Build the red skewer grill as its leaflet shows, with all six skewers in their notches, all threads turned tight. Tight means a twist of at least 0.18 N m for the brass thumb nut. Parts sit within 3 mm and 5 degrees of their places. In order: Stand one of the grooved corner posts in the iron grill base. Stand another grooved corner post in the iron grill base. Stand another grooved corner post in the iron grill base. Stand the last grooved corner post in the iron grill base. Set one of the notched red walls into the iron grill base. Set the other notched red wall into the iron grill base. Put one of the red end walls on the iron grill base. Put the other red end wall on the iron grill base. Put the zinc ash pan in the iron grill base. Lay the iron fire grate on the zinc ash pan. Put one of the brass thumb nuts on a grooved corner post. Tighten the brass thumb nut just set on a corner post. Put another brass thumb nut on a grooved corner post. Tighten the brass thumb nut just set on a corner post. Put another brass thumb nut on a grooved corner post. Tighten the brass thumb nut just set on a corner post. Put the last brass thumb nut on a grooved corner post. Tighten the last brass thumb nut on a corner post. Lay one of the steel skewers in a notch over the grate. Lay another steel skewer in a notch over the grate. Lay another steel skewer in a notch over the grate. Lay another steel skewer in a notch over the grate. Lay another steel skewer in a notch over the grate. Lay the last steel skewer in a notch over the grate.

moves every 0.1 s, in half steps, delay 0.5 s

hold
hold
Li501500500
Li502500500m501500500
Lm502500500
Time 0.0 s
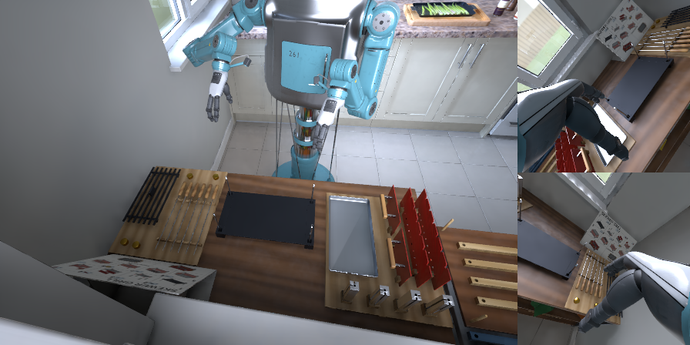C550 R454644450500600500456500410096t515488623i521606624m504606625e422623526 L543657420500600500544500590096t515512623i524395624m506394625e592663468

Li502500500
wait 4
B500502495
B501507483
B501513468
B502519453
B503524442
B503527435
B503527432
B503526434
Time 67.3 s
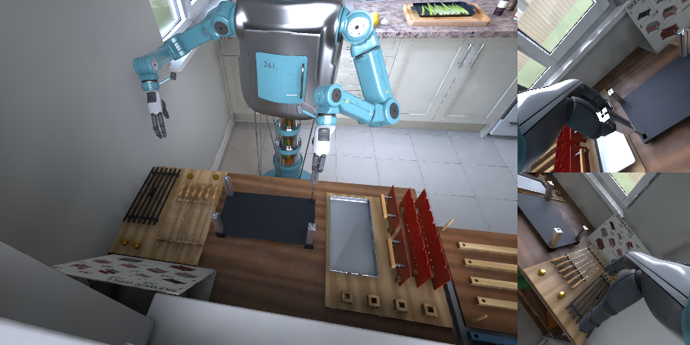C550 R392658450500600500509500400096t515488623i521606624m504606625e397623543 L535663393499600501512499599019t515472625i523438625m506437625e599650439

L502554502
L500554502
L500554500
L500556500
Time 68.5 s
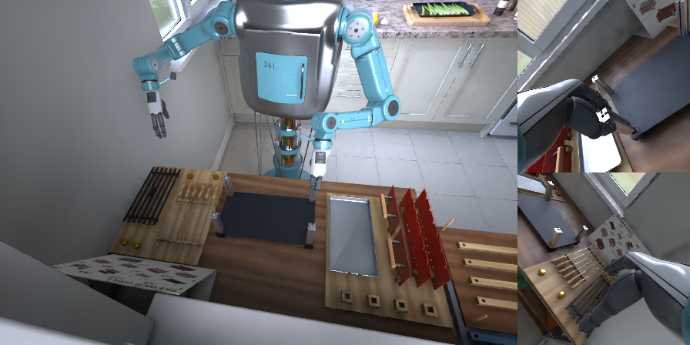C550 R392658450500600500509500400096t515488623i521606624m504606625e397623543 L535690393499600501512499599019t515472625i523438625m506437625e604654449

hold
L500504502
hold
hold
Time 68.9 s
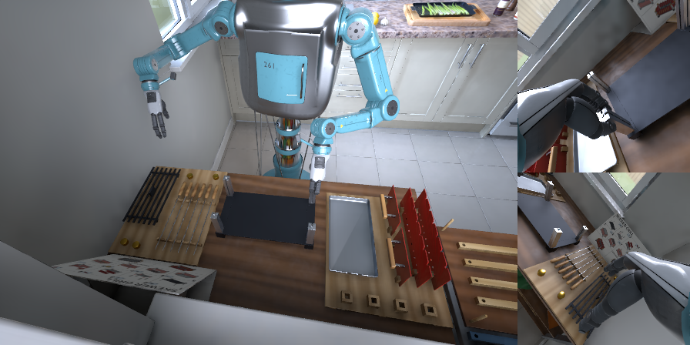C550 R392658450500600500509500400096t515488623i521606624m504606625e397622543 L535696393499600501512499599019t515471625i523438625m506437625e604655451

Lt501491498i499506499m500504499
L500502500t501500500i500501500m500501500
Lt500501500i500499500m500499500
L500502500t500501500i500498500m500498500
L500492502t500501500i500498500m500497500
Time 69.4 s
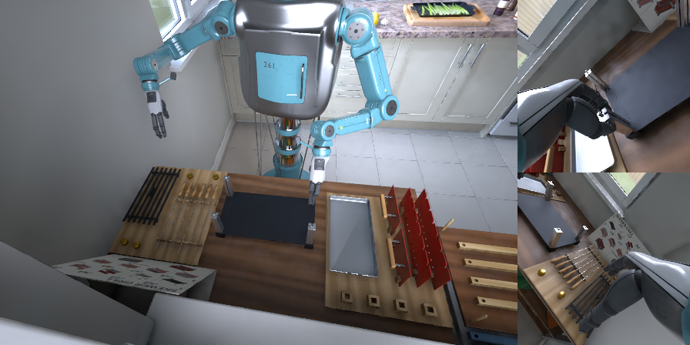C550 R392658450500600500509500400096t515488623i521606624m504606625e397622543 L535697393499600501512500599019t515472625i523438626m506437625e604655452

L500478502t500502500i500497500m500497500
L500460500t500507500i500491500m500492500
L500448500
L500442498t500504500
L500442500
L500454500
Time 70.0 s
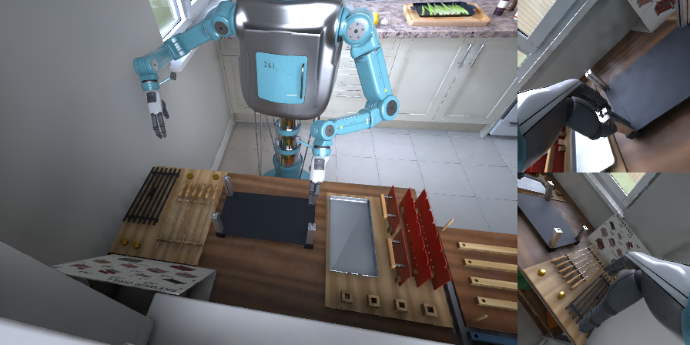C550 R392658450500600500509500400096t515488623i521606624m504606625e397623543 L535696393499600501512499599024t515474625i524436626m506434625e604655452

L500470500
L500486500
hold
L500500500
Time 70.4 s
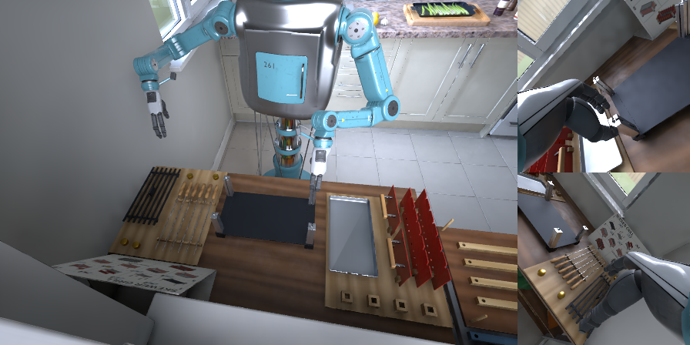C550 R392658450500600500509500400096t515488623i521606624m504606625e397622543 L535686393499600501512500599038t515480625i524427626m506427626e603654449

hold
hold
Lt500501500i500498500
Lt500508501i500490501m500495501
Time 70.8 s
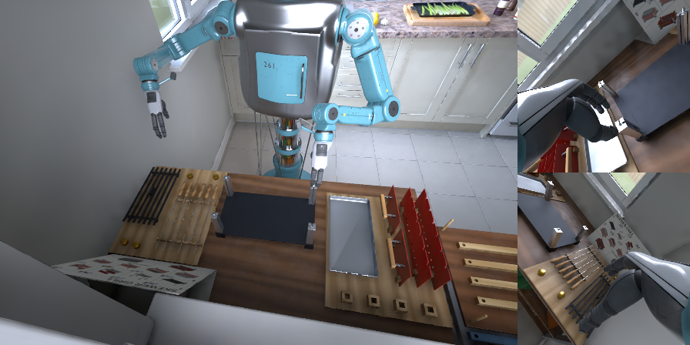C550 R392658450500600500509500400096t515488623i521606624m504606625e397622543 L535680393499600501512499599038t515480625i524427626m506427626e603653447

Lt500519501i499480501m499484501
Lt501526499i498473498m498474500
Lt501525497i497480498m498473499
Li498488498
Li499495499
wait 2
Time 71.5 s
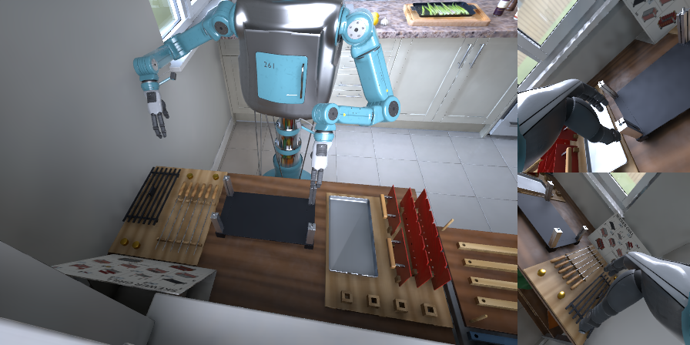C550 R392658450500600500509500400096t515488623i521606624m504606625e397622543 L535680393499600501512499599063t515492626i523412627m506417627e603653447

L511500495500494500500t500490501i500506501m500505500e508494497
L523500488500488500500t500485501i500512501m500511500
L540500480498482500500t500485501i500512501m500511500
L555502474498474500500t500488500i500511500m500511500
L568502467498468500500t499487500i500510500m500512500
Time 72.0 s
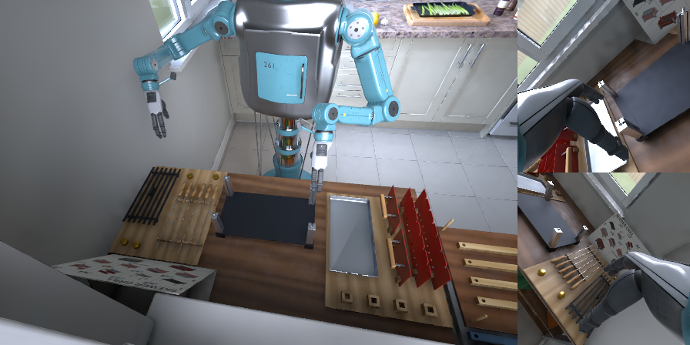C550 R392658450500600500509500400096t515488623i521606624m504606625e397622543 L535680393499600501512499599096t515512623i521395625m504394626e603653447

L574502464498464498500t499487500i500510500m500512500
L578504462498464498500t500488500i500510500m500512500
L578502462496464498500t500490500i500511500m500512500
L578502462496464498500t500491500i500511500m500512500e516490500
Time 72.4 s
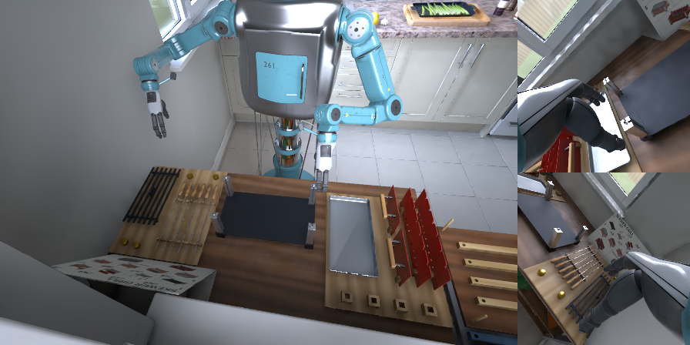C550 R392658450500600500509500400096t515488623i521606624m504606625e397622543 L540680391499600500504500600079t516499624i521406626m504404626e605652447

L576502462496462498500t500491500i500513500m500513500e513490495
L576502462498462498500t500491500i500507500m500511500
L578502462498464498500t500497500i500507500m500506500
L578502462498464498500t500496500m500504500
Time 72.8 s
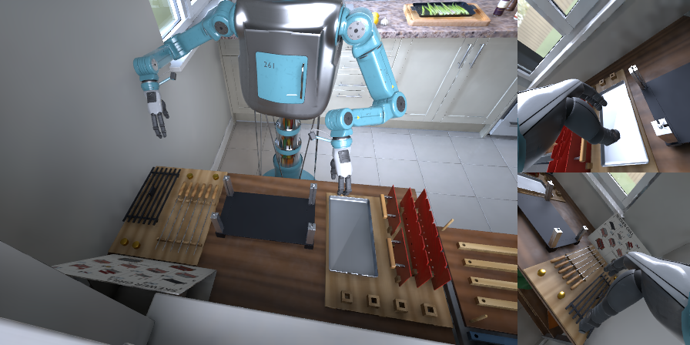C550 R392658450500600500509500400096t515488623i521606624m504606625e397622543 L555681383499600499479501598051t515484624i521418626m504418626e609651449

L578502462496464498500t501496499i500506499m500502499
L576504462496464498500t500499500i500502500m500501500
L576502462498464498500t500499500
L576502462498462496500i500499500
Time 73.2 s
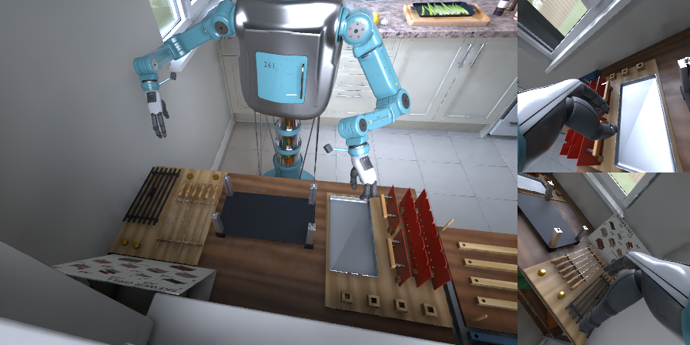C550 R392658450500600500509500400096t515488623i521606624m504606625e397622543 L572681375501600497454503589026t515474625i521432626m504433626e611649448

L576502462498462496500e493488469
L574506464498464498500e493486467
L572508463498464498500
L562518468498464496500
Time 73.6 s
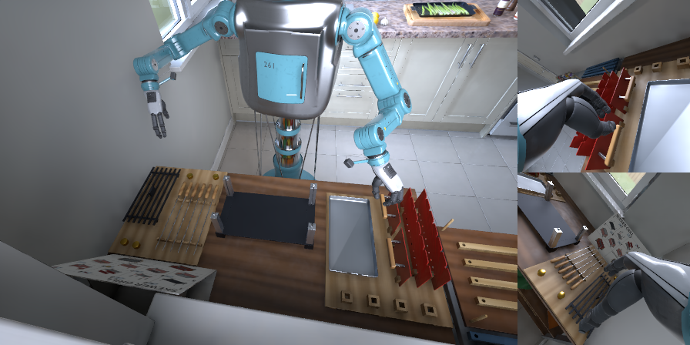C550 R392658450500600500509500400096t515488623i521606624m504606625e397622543 L588682367503600496432505573017t515469624i521438625m505437625e611648446

L551528473498464496500
L536538480498466498500
L524542486498472498500
L511540495498480498500
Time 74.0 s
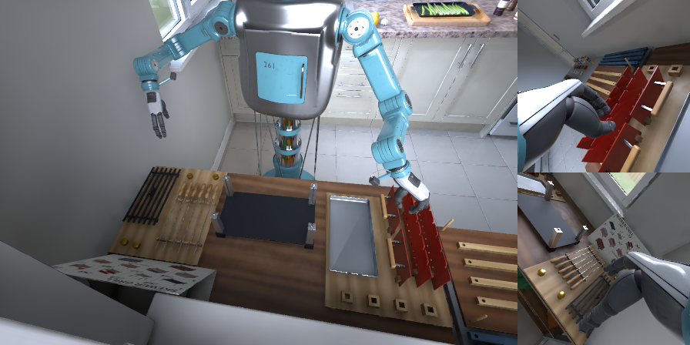C550 R392658450500600500509500400096t515488623i521606624m504606625e397623543 L604683358506600497415506552018t515470624i521437625m504436626e609646440

L502530498498486498500
L500516500500492498500
hold
hold
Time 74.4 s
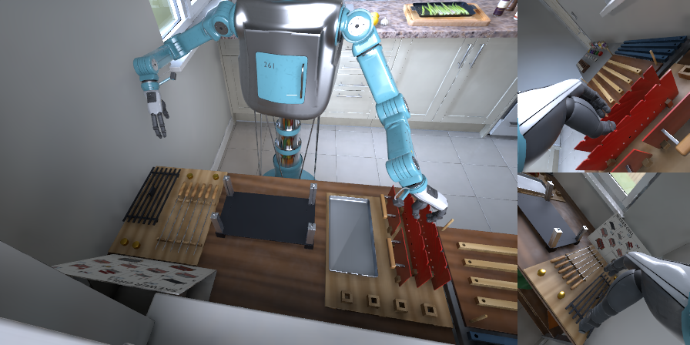C550 R392658450500600500509500400096t515488623i521606624m504606625e397623543 L616688352508600498404508528018t515470624i521437625m504436626e603644433

L498500500
hold
hold
hold
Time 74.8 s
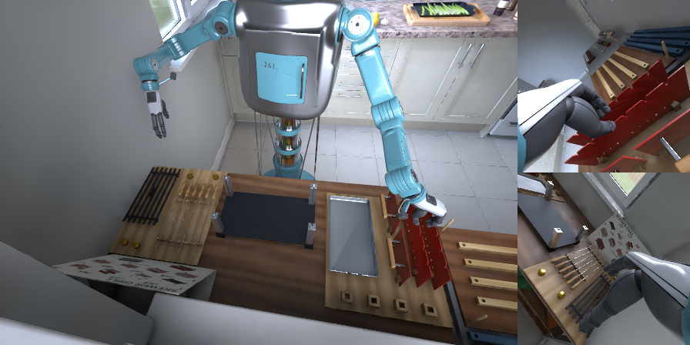C550 R392658450500600500509500400096t515488623i521606624m504606625e397623543 L617694352509600499402509517018t515470624i521437625m504436626e599644429

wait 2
L500514500
L498530500498500500500
L498544500
L498548500t500497500i500503500m500504500
L500544500t500495500i500505500m500506500
L500536500t500495500i500505500m500506500
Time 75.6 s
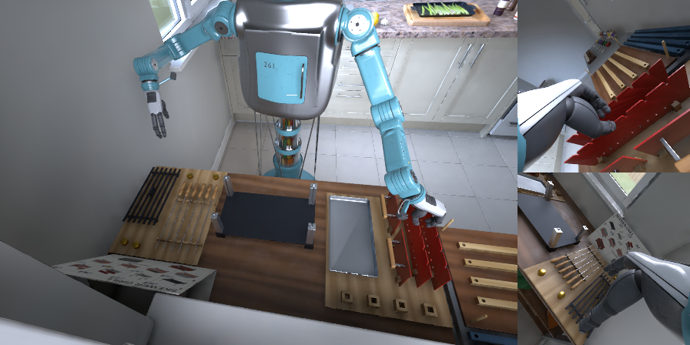C550 R392658450500600500509500400096t515488623i521606624m504606625e397623543 L617694352510600499402510517018t515470624i521437625m504436626e598644429

L500522500t500495500i500506500m500506500
Lt500495500i500506500m500506500
Lt500495500i500506500m500506500
Lt500495500i500506500m500505499
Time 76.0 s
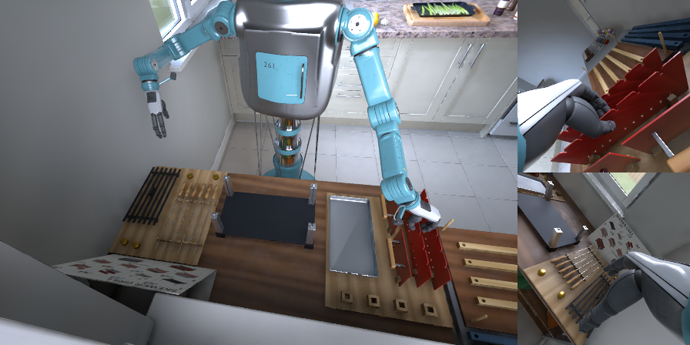C550 R392658450500600500509500400096t515488623i521606624m504606625e397623543 L617703352510600498402510516017t515469624i521437625m505437626e596644429

Lt500497500i500502500m500502499
Lt501487495i499509496m500505497
Lt503475489i499516492m500509495
Lt504468482i498522488m501513492
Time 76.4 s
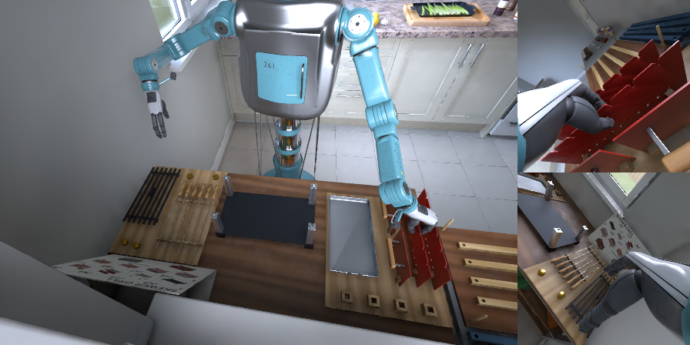C550 R392658450500600500509500400096t515488623i521606624m504606625e397623543 L617708352510600498402510516004t515463625i521444626m505445626e594645428

Lt504469483m501512493
Lt503468483m500513493
hold
L498496498
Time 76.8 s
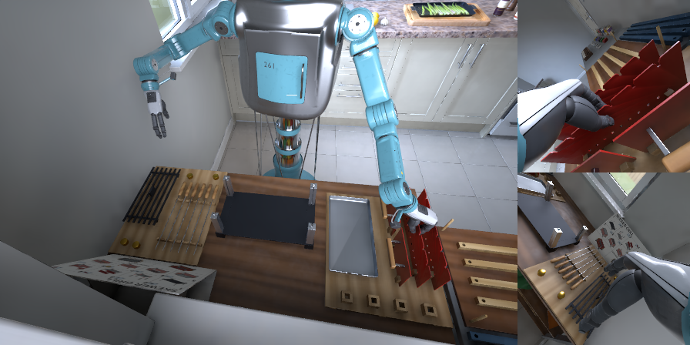C550 R392658450500600500509500400096t515488623i521606624m504606625e397623543 L617707352510600498402510517000t515461625i521447626m504447626e594645428

hold
hold
L498496498
hold
